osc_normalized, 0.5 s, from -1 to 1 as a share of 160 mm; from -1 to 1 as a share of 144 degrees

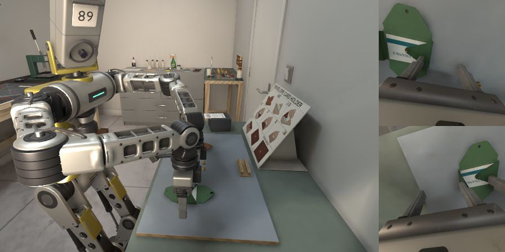R 483 -247 63, 0 0 -100, -10 99 0, 80. L 480 -74 29, 0 -1 -100, -10 99 -1, 80. Base. Camera 581 -729 494, -16 91 -38, 98 17 0

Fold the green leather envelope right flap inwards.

[-0.019, 0.174, -0.152, 0.000, 0.000, 0.000, -0.46, 0.000, 0.000, 0.000, 0.000, 0.000, 0.000, -0.46, 0.000, 0.000, 0.000]
